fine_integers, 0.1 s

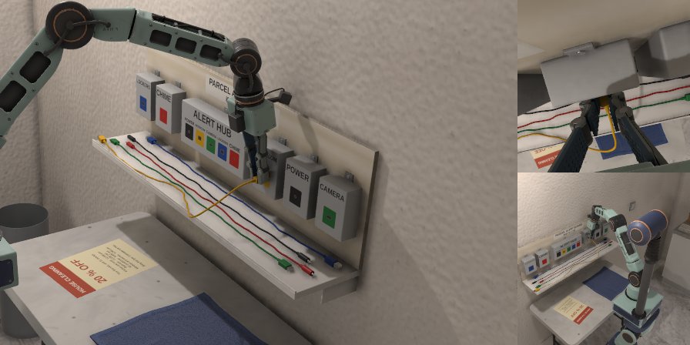R 631 -193 127, 22 0 -97, -1 -100 0, 15. Base. Camera -378 -1409 835, 58 70 -41, 79 -61 7
63130,-19295,12656,31201,-207,3534,1462,0,0,0

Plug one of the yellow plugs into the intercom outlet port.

62989,-19275,12656,31196,-202,3534,2483,20,-7,0
